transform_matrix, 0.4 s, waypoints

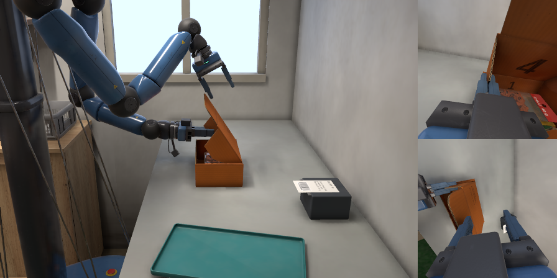R 545 66 296, 47 1 -88, 88 3 47, 70. L 513 139 116, 100 1 -5, 1 -100 -1, 6. Base. Camera 493 -1216 568, 1 94 -33, 100 -1 0
right matrix: -0.033 0.881 0.471 0.545 0.999 0.030 0.013 0.066 -0.003 0.472 -0.882 0.296; gripper: 0.070
left matrix: 0.054 0.014 0.998 0.513 -0.014 -1.000 0.015 0.139 0.998 -0.015 -0.053 0.116; gripper: 0.006
base: 0.000 0.000 0.000

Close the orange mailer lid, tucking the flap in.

right matrix: -0.010 0.886 0.464 0.532 1.000 0.008 0.005 0.065 0.001 0.464 -0.886 0.281
left matrix: 0.055 0.015 0.998 0.513 -0.014 -1.000 0.016 0.139 0.998 -0.015 -0.054 0.116; gripper: 0.004
